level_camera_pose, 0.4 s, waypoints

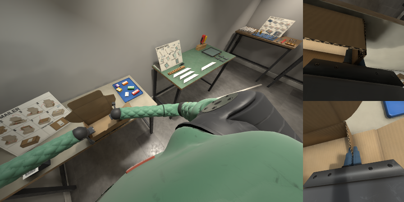R -321 803 477, -35 81 47, 80 0 60, 2. L -501 816 301, -25 90 35, -80 0 -60, 9. Base. Camera 844, 0 79 62, 100 0 0
R420701369465581547580500560002 L375704325475590535420500440009 B500500500

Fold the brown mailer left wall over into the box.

R420701369465581547581501559000 L374710325473589536419500441007
